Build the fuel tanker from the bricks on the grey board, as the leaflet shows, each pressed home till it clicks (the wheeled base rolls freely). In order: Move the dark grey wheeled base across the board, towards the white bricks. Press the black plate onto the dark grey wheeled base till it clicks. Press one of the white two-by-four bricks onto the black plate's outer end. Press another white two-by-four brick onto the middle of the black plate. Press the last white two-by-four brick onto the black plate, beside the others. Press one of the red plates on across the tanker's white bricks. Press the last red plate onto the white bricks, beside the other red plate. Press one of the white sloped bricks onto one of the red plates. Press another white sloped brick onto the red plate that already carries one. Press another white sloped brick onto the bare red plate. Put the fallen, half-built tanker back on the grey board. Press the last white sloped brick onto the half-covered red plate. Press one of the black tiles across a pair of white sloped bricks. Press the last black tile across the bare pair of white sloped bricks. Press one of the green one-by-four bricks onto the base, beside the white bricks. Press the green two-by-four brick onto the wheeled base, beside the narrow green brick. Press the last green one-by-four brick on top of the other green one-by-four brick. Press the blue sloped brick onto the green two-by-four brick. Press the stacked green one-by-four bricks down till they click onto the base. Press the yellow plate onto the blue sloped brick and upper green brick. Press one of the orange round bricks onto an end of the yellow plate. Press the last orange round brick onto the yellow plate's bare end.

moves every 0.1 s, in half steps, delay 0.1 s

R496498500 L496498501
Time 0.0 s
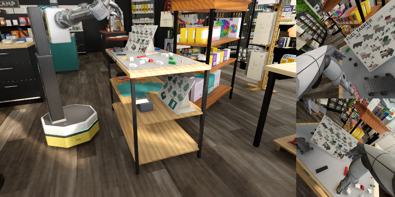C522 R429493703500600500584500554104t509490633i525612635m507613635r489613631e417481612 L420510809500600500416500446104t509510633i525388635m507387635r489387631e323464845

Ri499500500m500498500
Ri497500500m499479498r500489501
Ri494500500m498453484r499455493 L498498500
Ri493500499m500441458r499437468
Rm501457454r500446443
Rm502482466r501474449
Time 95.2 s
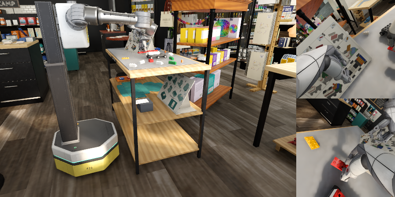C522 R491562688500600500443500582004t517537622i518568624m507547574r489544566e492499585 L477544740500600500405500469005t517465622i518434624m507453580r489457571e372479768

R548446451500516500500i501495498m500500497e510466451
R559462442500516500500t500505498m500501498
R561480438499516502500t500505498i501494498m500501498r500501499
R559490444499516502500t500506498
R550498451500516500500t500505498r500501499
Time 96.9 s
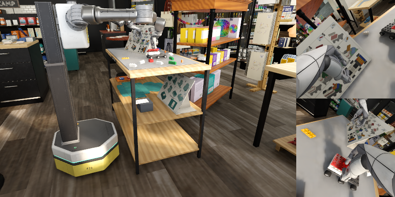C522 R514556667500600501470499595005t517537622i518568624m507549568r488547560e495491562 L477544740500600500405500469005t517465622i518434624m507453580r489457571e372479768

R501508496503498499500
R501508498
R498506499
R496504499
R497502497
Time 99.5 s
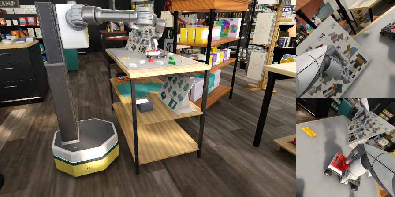C522 R515558667500600500469500595011t517532622i518571623m507547576r489545567e495493563 L477544740500600500405500469005t517465622i518434624m507453580r489457571e372479768

Rt501504500i501496500
Rt501504500i500496500
R499498497t501504501i500496501
Rt501504500i500496500
Ri500495500
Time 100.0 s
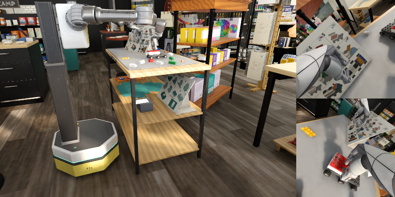C522 R515558668500600500469500595003t518537622i519566623m507547580r489544571e495493563 L477544740500600500405500469005t517465622i518434624m507453580r489457571e372479768

Rt500503499i500497499r500500499
Rt501506498i501495498m500500497r500500497
R499502497t500500501i500499500m500500501r500499500
R499508497t500501499i500498499m500501500r500500501
R499514497t500497501i500501501m500500502
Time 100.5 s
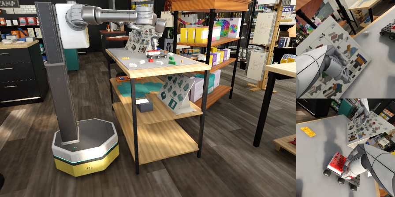C522 R515558668500600500469500595000t519544621i519560623m507547578r489544569e495493564 L477544740500600500405500469005t517465622i518434624m507453580r489457571e372479768

R497516497
R497520497
R499526497t500502500i500499500m500500499r500500499
R499530497t500505499i500497499m500500497r500500497
R499536497t500506499i500496499m500500496
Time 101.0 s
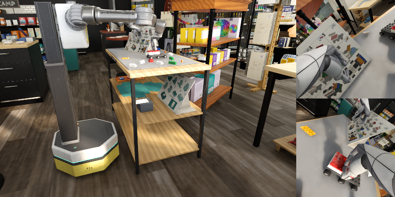C522 R515559668501600500469500595000t518542620i520559621m507546580r489544571e495494564 L477544740500600500405500469005t517465622i518434624m507453580r489457571e372479768

R497538497t500505500r500500497
R497538495t500504501m500500497r500500497
Rt500504501m500500497r500500497
hold
Rt500503502m500500497r500501497
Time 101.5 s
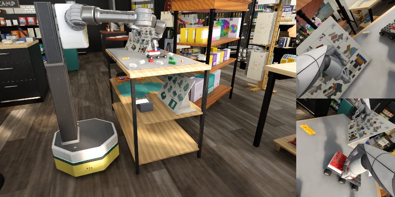C522 R516560668501600501469500595000t519544618i520556620m507547575r489544566e495496564 L477544740500600500405500469005t517465622i518434624m507453580r489457571e372479768

hold
Rm500500497r500501497
Rm500500497r500501497
Rt500504501 L501498496t500501500i500498500
R497528495t500501501i500501502m500500501r500500501e499510504 L502500486500496500500t499505500i499495500
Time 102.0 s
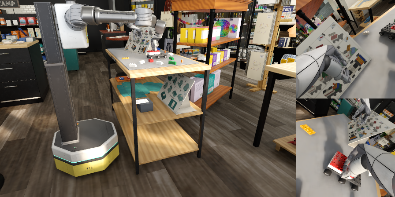C522 R516560668501600501469500595000t519544618i520556620m507547570r489545562e495496564 L477544740500600500405500469005t517465622i518434624m507453580r489457571e372479768

R497518497t499496502i499506503m499500505r500499506e500502506 L505504472500494500500t499508500i499492500
R499506497t498492503i498509504m499500510r500497508 L506508456500492500500t498511500i498490500
R497496495t498491503i498510504r500498507 L506508439500488500500t498511500i499489500
R498484493t498491504i498511505r500500505 L505506422500488500500t498511502i499489502
R497476489t498493504i498509504 L504510404500488500500e574526487
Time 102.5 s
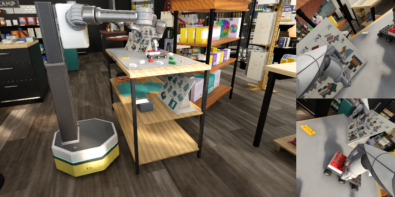C522 R516560668500600500469500595000t518542619i520559620m507546576r489543568e495494564 L478545733500600500407500464019t516474622i517424624m507453580r489457571e378482768

R500474468500510500500t499498502m500501501 L507514391502488501500e597530475
R503478446500524500500t500501500i500499499 L509516383502488501500
R506482424500536500500 L510516375500488500500
R507488410500544500500i500497499e487462405 L508518372500488500500
R507488395502548501500i500498500 L508518372499488502500
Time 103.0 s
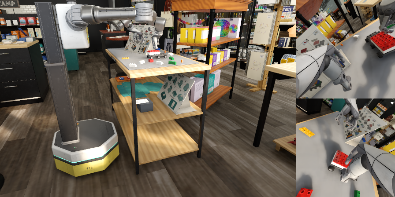C522 R517555658500600499484501599006t517535623i518568624m507547580r489544571e495488552 L481550703501600500412500452033t514483624i516415626m507453580r489457571e402491761

R506488386502548501500 L510520373499488502500e618538417
R509490379500548500500 L510520375502488501500e614536405
R509486377500548500500 L508518374500488500500e605512400
R509486379499548502500 L508518374500488500500e602470388
R508486380499548502500 L509516377500490500500e598440376
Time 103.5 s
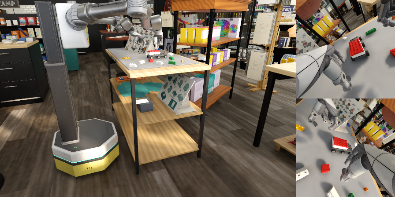C522 R520552631501600500524500597005t517535622i518566624m507547580r489544571e485481521 L483555672500600500418500443033t514483624i516415626m507453580r489457571e433499738

R510488379500548500500 L509518379500488500500e583438369
R510486381498548499500 L507516382500488500500e567466373
R510486381497548501500 L506514392498488499500e550494386
R510486381499548502500 L505514407498488499500e536488392
R509486385500548500500 L504514423498488499500
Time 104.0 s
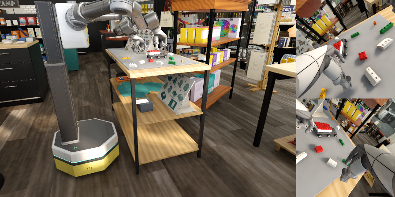C522 R523548594500600500567500574005t517535622i518566624m507547580r489544571e468477497 L487560637500600501426500433033t514483624i516415626m507453580r489457571e453489705

R508488387498548499500 L504514438500490500500e517504423
R509488398498548499500 L500518462500492500500
R507488410497548501500 L499520483498492499500
R505490426497548501500 L499514497
R503492440498546499500
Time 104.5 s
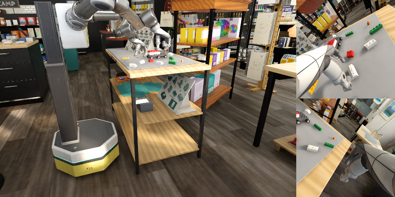C522 R526545565500600501593500537005t517535622i518566624m507547580r489544571e452472484 L488565622500600500433500426033t514483624i516415626m507453580r489457571e458490687

R502494454498538499500 L497500501
R500494468498530499500
R499496483498516499500
hold
R497498501500500500500
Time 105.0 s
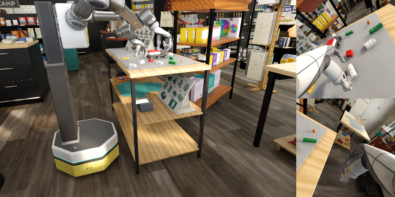C522 R527544553500600500600500506005t517535622i518566624m507547580r489544571e448471482 L488566622500600500433500426033t514483624i516415626m507453580r489457571e458490687

hold
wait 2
R497498503 L497498503
R496498507 L496498505
L496498505
hold
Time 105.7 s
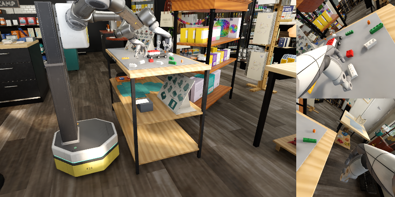C522 R527544554500600500600500506005t517535622i518566624m507547580r489544571e448471482 L488566623500600500433500426033t514483624i516415626m507453580r489457571e458490688

hold
L496510501
L495522503501502498500
L497526503
L497522501t500498498i500502498
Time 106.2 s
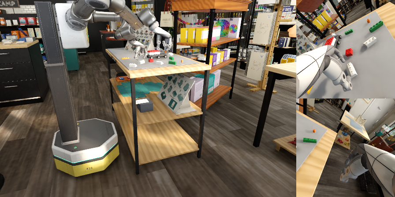C522 R527544554500600500600500506005t517535622i518566624m507547580r489544571e448471482 L487569623500600500432500426033t514483624i516415626m507453580r489457571e458492688

L497514501500500500500t501495498i500505498
Lt502492498i501508498
L497500501t501491499i501510499
Li501505500
Lt499504501i500501500
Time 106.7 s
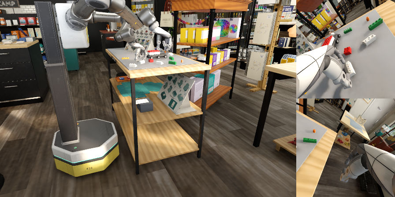C522 R527544554500600500600500506005t517535622i518566624m507547580r489544571e448471482 L487572623500600500432500427023t515476622i517422624m507453580r489457571e458494687

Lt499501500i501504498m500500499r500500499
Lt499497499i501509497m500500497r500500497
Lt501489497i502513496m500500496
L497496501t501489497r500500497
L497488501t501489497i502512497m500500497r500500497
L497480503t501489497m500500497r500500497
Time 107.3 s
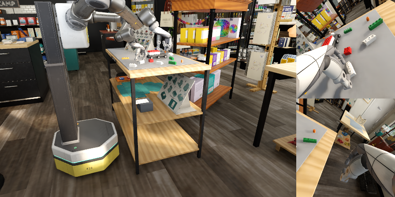C522 R527544554500600500600500506005t517535622i518566624m507547580r489544571e448471482 L487572623500600500432500427023t515479623i517425623m507453576r489457568e458494687

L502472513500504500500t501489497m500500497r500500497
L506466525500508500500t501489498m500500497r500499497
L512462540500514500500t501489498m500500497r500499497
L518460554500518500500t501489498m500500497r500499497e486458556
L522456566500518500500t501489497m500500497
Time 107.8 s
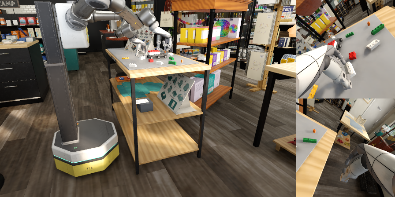C522 R527544554500600500600500506005t517535622i518566624m507547580r489544571e448471482 L490564629500600500427500432023t515479623i517425624m507453571r489456563e456489694

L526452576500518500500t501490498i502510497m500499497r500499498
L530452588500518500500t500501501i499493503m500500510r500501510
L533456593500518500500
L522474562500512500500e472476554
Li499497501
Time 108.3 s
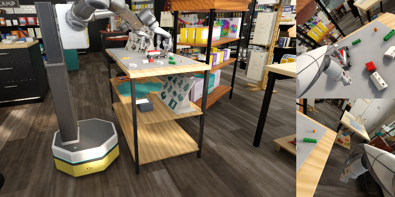C522 R527544554500600500600500506005t517535622i518566624m507547580r489544571e448472482 L498552651500600500417500445012t516470622i518430623m507453578r489457571e448478716

L498498499
R498498499 L498498499t500501500i500499500
L497500495t499505500i499495500
L493506483t499508501i499492500
L490514467500498500500t498510500i498490500
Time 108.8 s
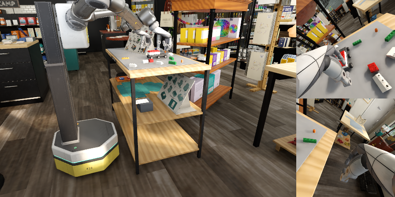C522 R527544554500600500600500506005t517535622i518566624m507547580r489544571e448471482 L498552650500600500416500446017t516473622i517425624m507453580r489456572e447476718

L488520454500496500500t499507500i499494500
L486526441
L485532432500496500500i500499500e528524434
L486532434e525526437
L487530443498498499500e519528447
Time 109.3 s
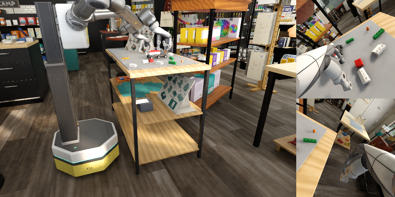C522 R527544554500600500600500506005t517535622i518566624m507547580r489544571e448472482 L495560635500600500418500443030t515481622i516418624m507453580r489456572e453482705

L489528463498498499500
L493528483500498500500
L496518494
hold
hold
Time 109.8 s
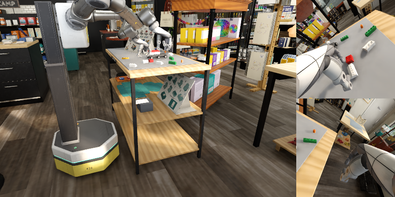C522 R527544554500600500600500506005t517535622i518566624m507547580r489544571e448471482 L494566628500600500419500442030t514481622i516417624m507453580r489456572e456488696

hold
L497510501499498497500
L499522504
L499524504
R497498501 L497520501t500498500i500502500
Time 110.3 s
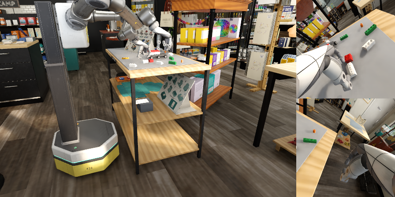C522 R527544554500600500600500506005t517535622i518566624m507547580r489544571e448471482 L494569628500600500419500441030t514481622i516417624m507453580r489456572e456490696

L497512501t501495500i501505500
L497504501t501492500i501508500
L497500501t502491500i501505500
Lt500497500i500505500
Lt500499500i500504499r500500499
Lt500495498i501508497m500500498r500500497
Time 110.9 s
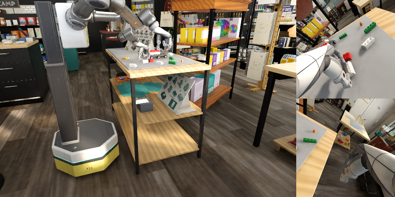C522 R527544554500600500600500506005t517535622i518566624m507547580r489544571e448471482 L494572628501600500419500441022t515476622i517422624m507453580r489456572e456492696

Lt500491498i502512496m500500496
L497490501t501490498r500500497
L497480503t501488498i502512496m500500497r500500497
L501470511500502500500t501488497m500500497r500500497
L502464520500504500500t501488497m500500497r500500497
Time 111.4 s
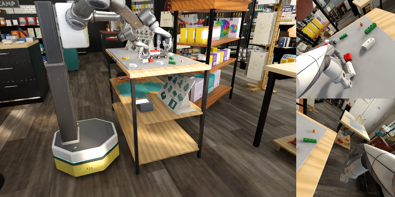C522 R527544554500600500600500506005t517535622i518566624m507547580r489544571e448471482 L494570629501600500419500441023t515477623i517424624m507453576r489456568e456491697

L506460534500508500500t501488497m500500497r500499497e490464537
L508456545500508500500t501488497m500500497r500499497e485460546
L511452556500508500500t501488497m500500497r500499497e478460554
L514450566500508500500t501488497m500500497r500499497e472464565
L519450578500510500500t501488497m500499497e465466575
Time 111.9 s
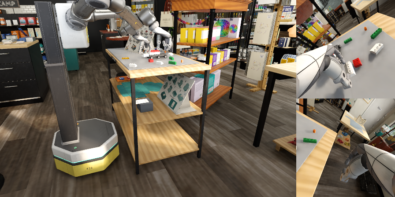C522 R527544554500600500600500507005t517535622i518566624m507547580r489544571e448472482 L496559638501600500416500446023t515477622i517423624m507453571r489455563e452482707

L520456587500510500500t501488497r500499498e458466575
L519470588500508500500t501488497r500499499e455476573
L520480585498508499500t501488497e458490564
L519490576499508497500t501488497e463498555
L515498568501508498500t501488497e465500549
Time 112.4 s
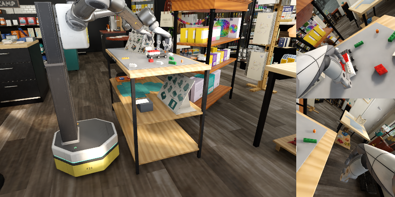C522 R527544554500600500600500506005t517535622i518566624m507547580r489544571e448472482 L502550660500600499411500454023t515477622i517423624m507452568r489454560e441475727

L510504558500508500500t501488497e471504537
L508508547500508500500t501488497
L505512529501506498500t501488497
L500516513501506498500t501488497
L497512501t501488497
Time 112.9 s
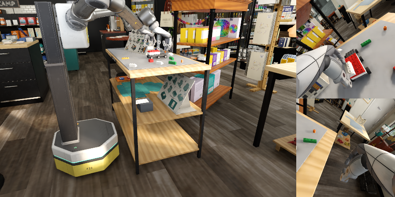C522 R527544554500600500600500506005t517535622i518566624m507547580r489544571e448471482 L506552674501600499408501460023t515477622i517423624m507452568r489454560e434475736

Lt501488497
Lt501488497
L497498501t501488497
Lt501488497
L499500502497500501500t501488497
L501502503t501488497
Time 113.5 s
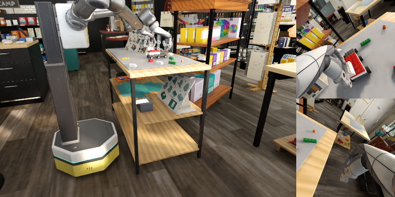C522 R527544554500600500600500506005t517535622i518566624m507547580r489544571e448471482 L506553674501600499408501462023t515477622i517423624m507452568r489454560e434477737

L501504503t501488497
L500502500500500500500t501488497
L498502499t501488497
L497502501t501488497
L497504503t501488497
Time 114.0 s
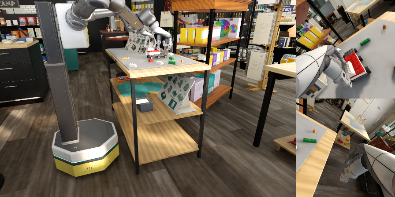C522 R527544554500600500600500506005t517535622i518566624m507547580r489544571e448471482 L507554674500600498408500462023t515477622i517423624m507452568r489454560e434478736

L497504501t501488497
Lt501488497
Lt501488497
L497504501t501488497
Lt501488497
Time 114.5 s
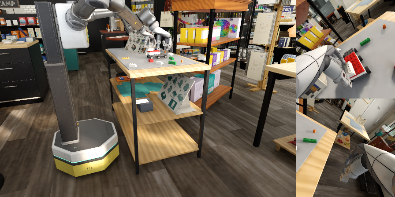C522 R527544554500600500600500506005t517535622i518566624m507547580r489544571e448471482 L507555674501600498408500462023t515477622i517424624m507452568r489454560e434478736

Lt501488497
Lt500491498i501509497
L496500501t500497499i500503499
L496498501t500501500i500499500
L497496501
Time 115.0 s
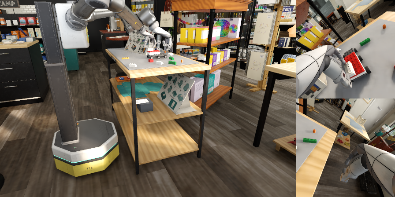C522 R527544554500600500600500506005t517535622i518566624m507547580r489544571e448471482 L507555674501600498408500462023t515477622i517424624m507452568r489454560e434478737

Lt500501500i500498500
Lt500503500i500496500m500501503r500501503
Lt499504501i499495500m500501506r500501506
L497496501t499503500m500500506r500501506
Lm500500507r500501506
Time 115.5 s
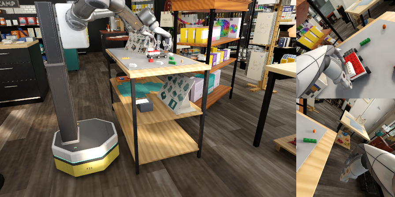C522 R527544554500600500600500506005t517535622i518566624m507547580r489544571e448471482 L507554674500600498408500462028t515480623i517419624m507453572r489455564e434478737

L497492501502500501500m500500506r500501505
L497490501t500497500i500502500m499501506r500501505
L497492501t501495500i501504500r500501503
Li501505500
Li501505500
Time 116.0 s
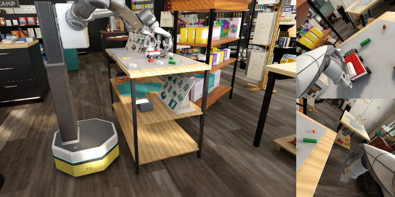C522 R527544554500600500600500506005t517535622i518566624m507547580r489544571e448471482 L507553674500600499408500462025t515478622i517420624m506453580r489456571e434477736

Lt500496500i500505500
Li500505500
Lt501496500i501505500
Lt501495500i501505500
Lt501495500i501505500
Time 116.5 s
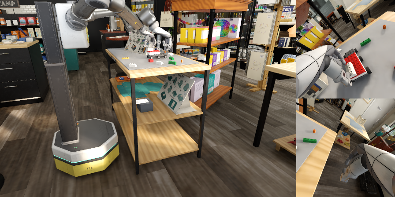C522 R527544554500600500600500506005t517535622i518566624m507547580r489544571e448471482 L507553674500600499408500462016t516473622i518428624m506453580r489457572e434477736

Lt501495500i500505500
Lt501495500i500505500
Lt501495500i500505500
Lt501495500i501505500
Lt501495500i501506500
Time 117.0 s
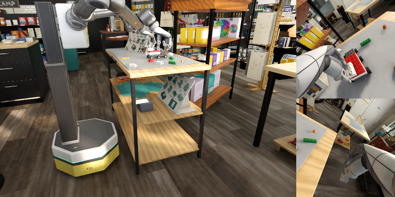C522 R527544554500600500600500506005t517535622i518566624m507547580r489544571e448471482 L507553674500600499408500462006t517466622i518433624m506454580r489457572e434477736

Lt501495500
Lt500498500i500503499m500499500
Lt501495498i501506497m500499498r500500498
Lt500499500i500502499m500499500r500500499
L497498503i499500500r500500501
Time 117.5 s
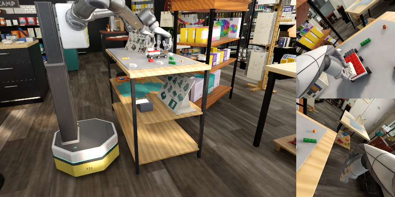C522 R527544554500600500600500506005t517535622i518566624m507547580r489544571e448471482 L507553674500600499408500462000t518459621i520441623m506453579r489457571e434477736

Lm500500501r500500501
hold
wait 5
L497506501
L496514499
L496518499502500501500
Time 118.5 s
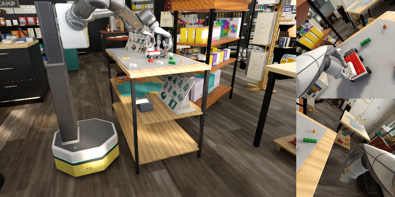C522 R527544554500600500600500506005t517535622i518566624m507547580r489544571e448471482 L506554674500600499408500462000t518459622i519440623m506453580r489457571e434477736

L497520501
L497524503i500499502e506512496
L497528503t500499500i500500501e506514496
L495532503t500496500i500503500m500500498r500500498e505518497
L496536501499500502500t501493498i501505498m500500496r500500497e505520497
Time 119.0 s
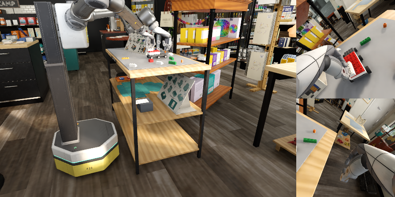C522 R526543554500600500600500506005t517535622i518566624m507547580r489544571e448471482 L507556674501600500408501462000t518458621i520442621m506453580r489457571e435479736

Lt500492498i501506498r500500497e505518497
Lt500493499m500500497r500500497
Lt500494500m500500497r500500497
Lt500494500m500500497r500500497
hold
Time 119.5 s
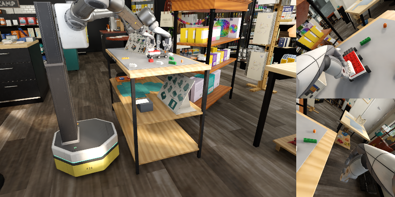C522 R526544554500600500600500506005t517535622i518566624m507547580r489544571e449472482 L507557674501600499408501462000t519456619i520443619m507453574r489456566e435479736

Rt500499500i500501500 Lt500494499i500505500m500500498r500499498
R500502513500506500500t499495500i499504500 L494524500t500497500i500501501m501500500r500499500
R499506527500514500500t499492500i499508500 L496516501t499503502i499495503m500500502r500500504
R498512544500522500500t498489500i499510499 L497506501t498508503i498491504r500501506
R496516556500526500500t498489500i499511499 L497496501t498509504i498490505m500502505r500501506
R493518571498528499500t498489502i499511502 L496484501t498510504i498489505
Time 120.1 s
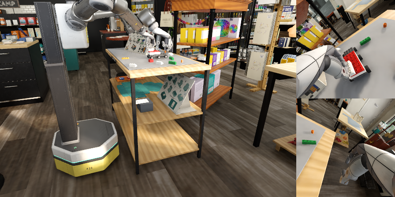C522 R526545559500600501600500497016t516528622i517574624m507547580r489544571e454475485 L507556674500600499408500462000t519457619i520442620m507453574r489456568e435479736

R491522584498528499500i499507502 L492474504t498508503i498490504m500501504
R493526599500528500500e592546585 L486470523t499503501i499496501
R491530609500528500500i500501500e594548605 L477474543t500499500i500501500m499499501
R492534613498528499500e590548618 L469482563500502500500i501503499m500499501
R491534611498528499500 L464488579t500498499m500499501
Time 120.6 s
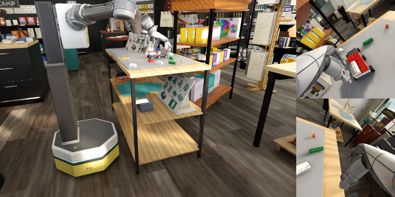C522 R525552582500600501596500471032t514517624i516584625m507547580r489544571e475486504 L505551679500600500408500462008t517467623i518431625m507454579r489457572e430474740

R491530602498528499500 L457488593500502500500i500502499
R491526590500528500500 L450488599500504500500t500499499e413486560
R493524573500528500500 L448486607e403482557
R494524557501528498500e525516584 L448486607500502500500e401486550
R497524535501524498500e517502563 L450488606500502500500e401490543
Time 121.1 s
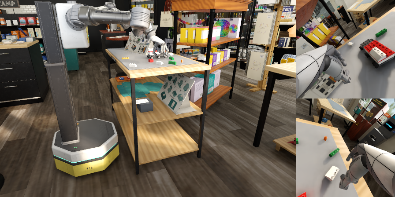C522 R524561607500600500584500446033t514517624i516585625m507547580r489544571e491498533 L494548704500600500407500464005t517465622i518434624m507453580r489457572e408471756

R498522514500516500500e508500539 L452488602500502500500e404492536
R499514504500508500500e504502518 L455488592499502502500e416490525
R499504497 L461490580499502502500e429490517
R499500496 L469492568502502501500e444492511
L474492554502502501500
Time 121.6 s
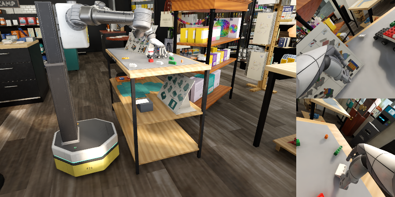C522 R524566613500600500577500436033t514517624i516585625m507547580r489544571e493498543 L482545730500600499406500466005t517465622i518434624m507453580r489457572e383468765

L481492540500502500500
L484496529500502500500
L491498514
hold
hold
